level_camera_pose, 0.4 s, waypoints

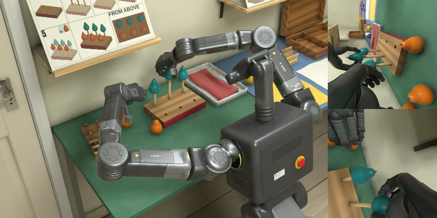R 17 908 1382, 18 92 35, -91 1 42, 40, tips 17 15 124, 21 68 125, 4 72 125, -12 66 122, -28 90 109. L -140 953 1248, -33 73 60, -89 -3 -46, 59, tips 15 -10 124, 21 -84 125, 4 -84 125, -13 -84 121, -27 -87 109. Base. Camera 1083, 0 62 78, 100 0 0
R504727595518592535409501542040t500500500i500500500m500500500r500500500l500500500 L465738562467573560411497454059t500500500i500500500m500500500r500500500l500500500 B500500500

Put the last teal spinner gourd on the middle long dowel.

R504728595517592535409501542025t499511499i499497500m500495499r500499500 Lm500501500r500501500
